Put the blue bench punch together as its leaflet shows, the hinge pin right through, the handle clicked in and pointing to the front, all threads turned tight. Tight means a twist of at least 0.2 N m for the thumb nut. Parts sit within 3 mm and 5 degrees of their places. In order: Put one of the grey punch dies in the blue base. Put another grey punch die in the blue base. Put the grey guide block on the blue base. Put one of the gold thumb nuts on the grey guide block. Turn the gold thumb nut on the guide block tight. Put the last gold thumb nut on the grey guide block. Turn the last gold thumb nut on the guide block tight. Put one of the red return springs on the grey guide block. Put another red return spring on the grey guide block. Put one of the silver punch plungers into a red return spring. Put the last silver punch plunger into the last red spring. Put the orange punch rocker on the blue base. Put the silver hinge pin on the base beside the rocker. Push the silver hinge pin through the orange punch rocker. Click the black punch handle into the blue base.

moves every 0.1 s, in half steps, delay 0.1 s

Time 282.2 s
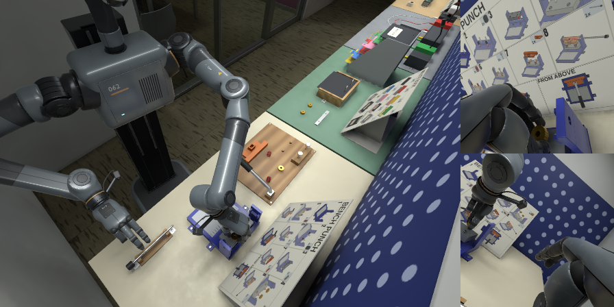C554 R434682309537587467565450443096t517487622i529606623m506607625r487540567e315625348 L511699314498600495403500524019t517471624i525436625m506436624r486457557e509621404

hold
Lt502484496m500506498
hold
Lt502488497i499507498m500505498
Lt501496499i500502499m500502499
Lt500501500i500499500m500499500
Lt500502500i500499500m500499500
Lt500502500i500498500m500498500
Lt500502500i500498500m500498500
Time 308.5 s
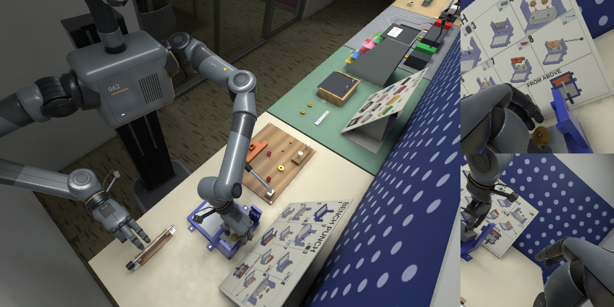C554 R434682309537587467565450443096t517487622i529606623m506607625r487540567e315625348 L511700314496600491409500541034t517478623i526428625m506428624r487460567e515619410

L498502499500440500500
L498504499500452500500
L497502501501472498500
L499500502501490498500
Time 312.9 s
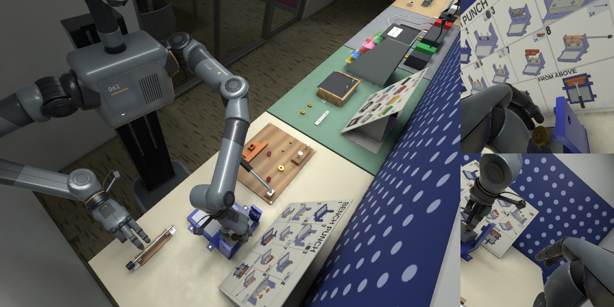C554 R434682309537587467565450443096t517487622i529606623m506607625r487540567e315625348 L511700314498600492402500521034t516478623i526429625m506428625r487460567e509620404

L500502500500500500500t501494500i500505500m500506500
Lt500489500i499510500m500511500
Lt501493499i500503500m500503499r500500499
Lt501493498i500502499m500502498r500500498
Lt501491498i500504499m500504498r500500497
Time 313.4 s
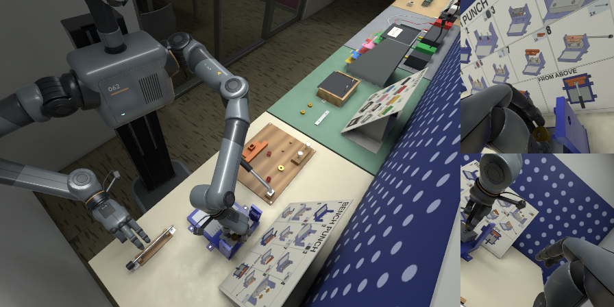C554 R434682309537587467565450443096t517487622i529606623m506607625r487540567e315625348 L511700314498600492402500521021t517472624i525434625m506435625r487460566e509620404

Li500506499m500506499
L502500501500506500500t501491498r500500498
L502502501500518500500t501490498i499506499m500506499
L502502501500530500500t501489497m500506498r500499498
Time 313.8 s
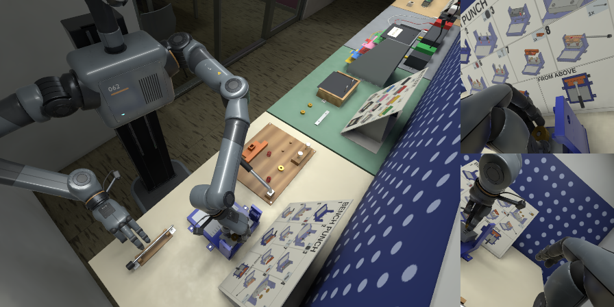C554 R434682309537587467565450443096t517487622i529606623m506607625r487540567e315625348 L511700314498600492403500523020t517471623i525435625m506435624r487460563e510620404

L502502501500540500500t501488497i499507498e529500529
L502502501499544502500t500487496
L500502500499546502500t499486496i499508498m500506498r500500499
L501500498500544500500t498485495
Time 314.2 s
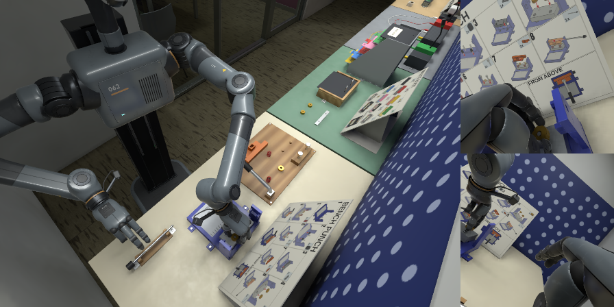C554 R434682309537587467565450443096t517487622i529606623m506607625r487540567e315625348 L511701314496600492412500547018t519471623i525435625m506437624r487459562e515619409

L501500498500538500500t497484495i499510497r500500499
L499500497500526500500t496483495i499511497
L499500497t496482494m500505498r500500499
L498500496499504502500t499481494i499512496
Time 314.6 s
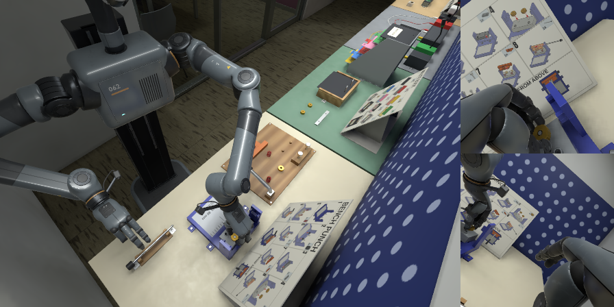C554 R434681309537587467565450443096t517487622i529606623m506607625r487540567e315625348 L512701314494600494428500569018t518470623i525434625m506438624r487459561e519619414

Lt500480493i499513496m500505498
hold
Lt500489497i500507498m500503499
Lt500501500i500500501m500499500
Li500499500
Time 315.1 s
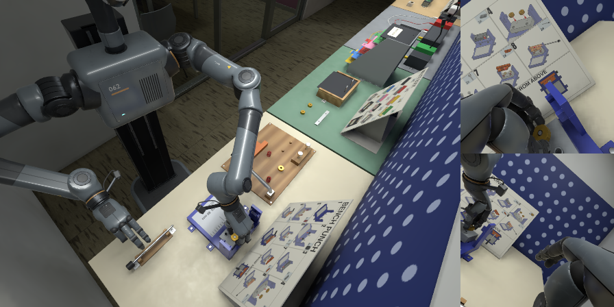C554 R434681309537587467565450443096t517487622i529606623m506607625r487540567e315625348 L512701314494600494429500570018t517471623i525434625m506439623r487459560e519619415

Lt500501500i500499500m500498500
L497500498t500501500i500498500m500498500
Lt500502500i500497500m500498500
Lt500505500i500496500m500493500r500501503
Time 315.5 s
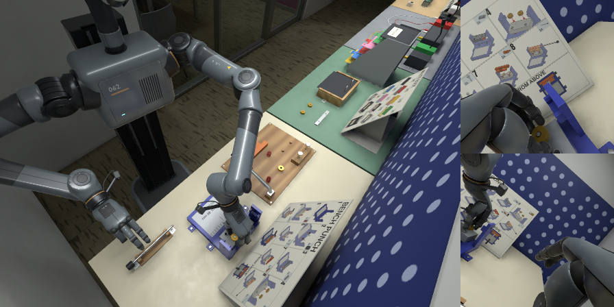C554 R434682309537587467565450442096t517487622i529606623m506607625r487540567e315625348 L511701314493600494429500570023t517473623i525432625m506435624r487459560e519619414

Lt500505500m500492500r500501504
Lt500503500r500501505
Lt500502500m500498500r500500504
L500498500500490500500
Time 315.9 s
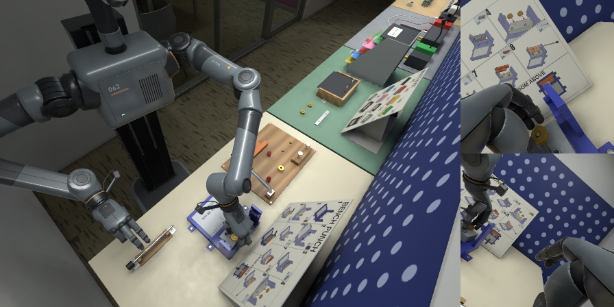C554 R434682309537587467565450442096t517487622i529606623m506607625r487540567e315625348 L511701314493600494429500570033t516477623i526429625m506428624r487460564e519619414

L500496500500472500500m500501501
L498496499500456500500
L497498498500444500500
L497500498500442500500t502500501
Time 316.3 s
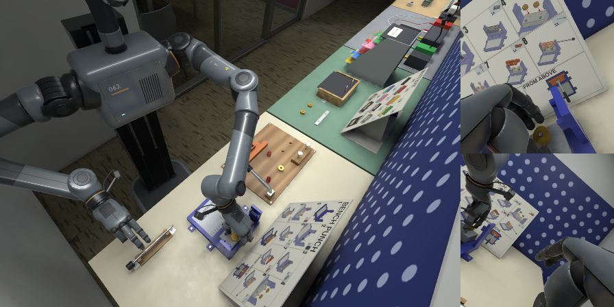C554 R434681309537587467565450443096t517487622i529606623m506607625r487540567e315625348 L512700314494600492414499552034t516478623i526428625m506428625r487460566e517619411

L498502499501446498500
L500504500501462498500t501500500
hold
L500506500500496500500
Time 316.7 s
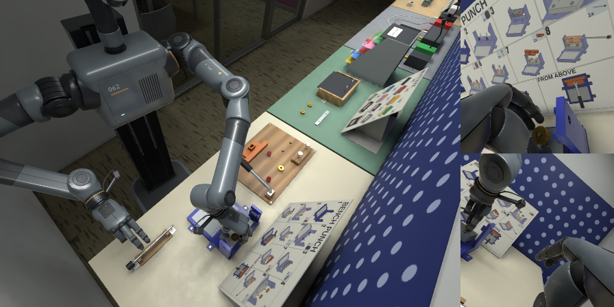C554 R434681309537587467565450443096t517487622i529606623m506607625r487540567e315625348 L511700314497600491402499521033t517478624i526428625m506428625r487460566e510620404

hold
L500504500
Lt500495500i499507499m500506499
Lt500489500
Lm500505500
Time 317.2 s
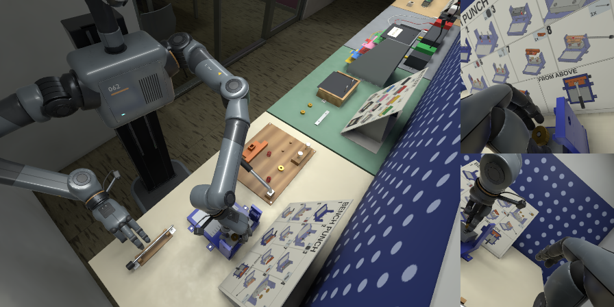C554 R434681309537587467565450443096t517487622i529606623m506607625r487540567e315625348 L511700314497600491402499520032t516478623i526430625m506429625r487460566e509621404

Lt501502500i500499500m500504500
Lt500503500i500499500m500499500
Lt501488497i500505499m500504498r500500499
Lt502474492i499512497m500510496r500500497
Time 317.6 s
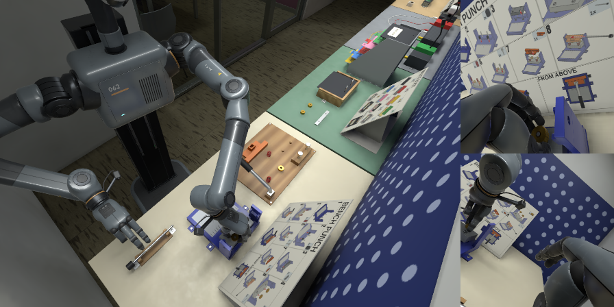C554 R434682309537587467565450443096t517487622i529606623m506607625r487540567e315625348 L511701314497600491402499520025t517475624i525433624m506434625r487460566e509621404

Lt504467487i499516495m500514494
Lt504470488m500514494r500500497
Li499515495m500514494r500500497
L502500501500506500500
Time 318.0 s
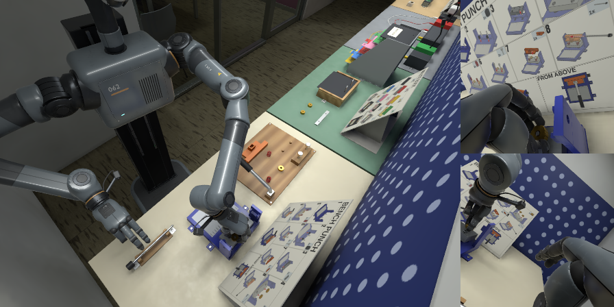C554 R434682309537587467565450443096t517487622i529606623m506607625r487540567e315625348 L511701314497600491402499520018t516469623i525435624m506435624r487460563e509621404

L502500501501518498500r500500497
L502500501501532498500t505471488
L502500501500540500500r500499497
L502500501499544502500
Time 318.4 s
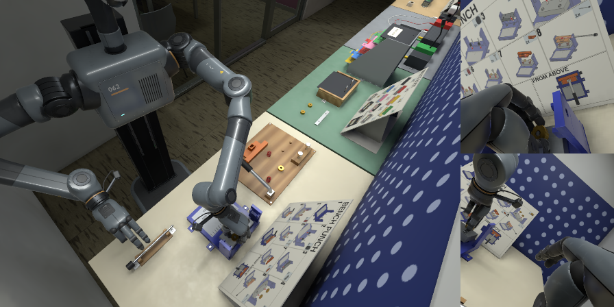C554 R434682309537587467565450443096t517487622i529606623m506607625r487540567e315625348 L511701314497600493407500536017t518469623i525435624m506436623r487460560e512620406

L503500499500546500500
L501500498500544500500t499471488i499516495m500511496r500499498
L501500498500538500500
L499500497499528502500
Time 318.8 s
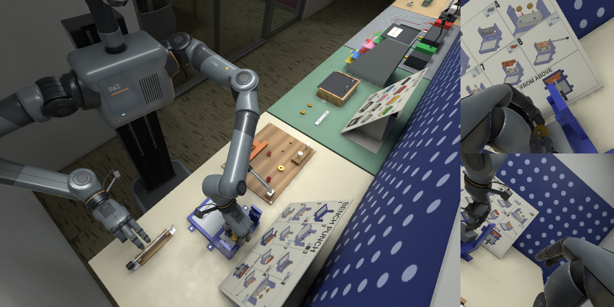C554 R434681309537587467565450443096t517487622i529606623m506607625r487540567e315625348 L512701314495600494423500563016t523469623i525435624m506439623r487458557e517619412

Lt494472488m500508496r500499500
L498500499
L498500499500502500500t492473489i499515495m500507497
Lt491474489
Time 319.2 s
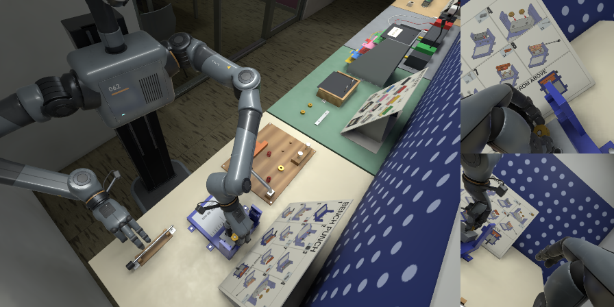C554 R434681309537587467565450443096t517487622i529606623m506607625r487540567e315625348 L512701314494600494428500570016t524469623i525434625m506439623r486457557e519619414

Lt496487496i499508498m500504499
Lt501500500i500501500m500501500
Lt501501500i500499500m500500499
L497500498500502500500t500501500i500498500m500498500
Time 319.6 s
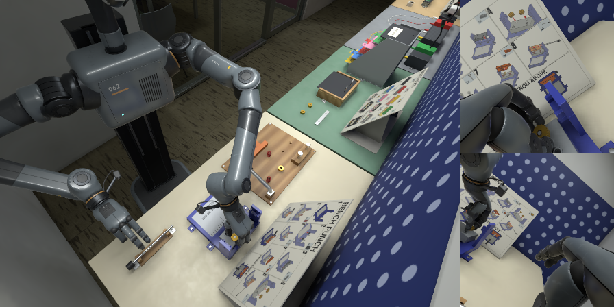C554 R434681309537587467565450443096t517487622i529606623m506607625r487540567e315625348 L512701314494600494428500570019t524471623i525434625m506438623r486457557e519619414

L497500498t499501500i500498500m500497500
Lt500502500i500497500m500497500
Lt497508500i501494500m500492500r500502504
Lt494509500i500496500m500491501r500501505
